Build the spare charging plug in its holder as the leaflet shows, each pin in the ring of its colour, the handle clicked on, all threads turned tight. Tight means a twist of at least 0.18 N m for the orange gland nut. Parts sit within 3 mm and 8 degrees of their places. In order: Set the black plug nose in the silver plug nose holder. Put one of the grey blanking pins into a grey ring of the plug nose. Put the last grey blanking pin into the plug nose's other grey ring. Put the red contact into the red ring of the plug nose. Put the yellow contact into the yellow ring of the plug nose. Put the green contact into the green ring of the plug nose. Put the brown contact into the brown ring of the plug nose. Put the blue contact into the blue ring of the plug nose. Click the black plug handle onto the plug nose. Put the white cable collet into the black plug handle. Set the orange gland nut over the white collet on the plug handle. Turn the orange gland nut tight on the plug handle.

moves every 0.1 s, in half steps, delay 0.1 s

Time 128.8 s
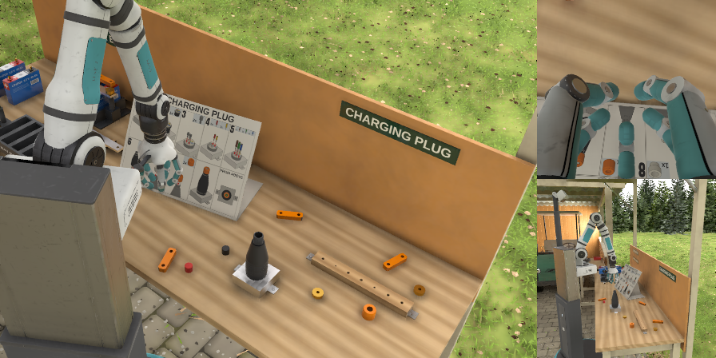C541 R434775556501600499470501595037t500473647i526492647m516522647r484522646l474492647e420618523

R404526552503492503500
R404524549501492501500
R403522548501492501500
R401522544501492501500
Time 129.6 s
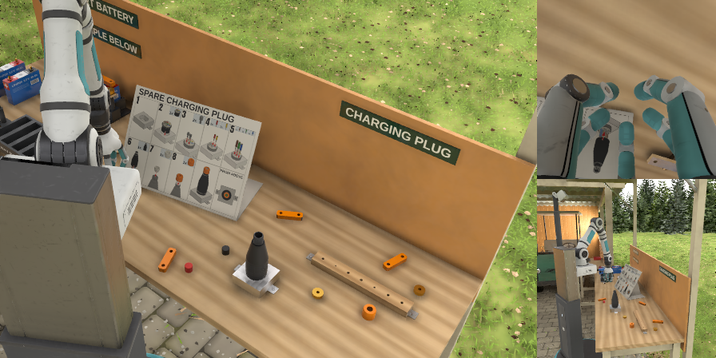C541 R391785577501600500458501591037t500473647i526492647m516522647r484522646l474492647e396629539

R401518541501492501500
R401520541501492501500
R404520541500494503500
R416518538
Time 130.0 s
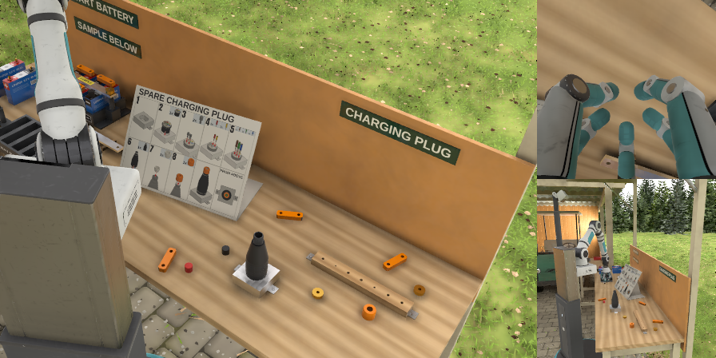C541 R372789585501600500454501589037t500473647i526492647m516522647r484522646l474492647e386634543

R432514532501498501500
R452510523
R472506514
R489502506
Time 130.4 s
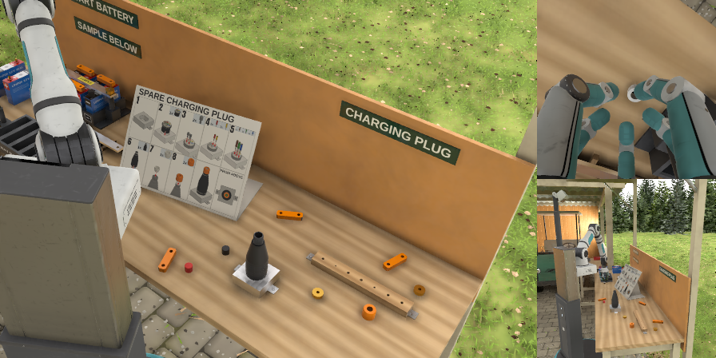C541 R355793592501600500452500588037t500473647i526492647m516522647r484522646l474492647e377642546

hold
hold
hold
hold
R503496497
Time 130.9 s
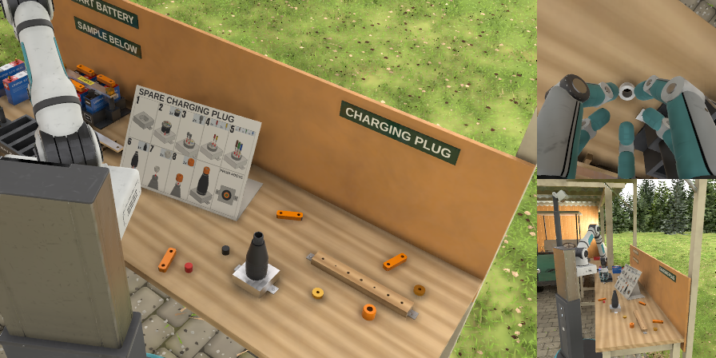C541 R355793593500600500452500588037t500473647i526492647m516522647r484522646l474492647e377642546

R506496494
hold
hold
R501502499
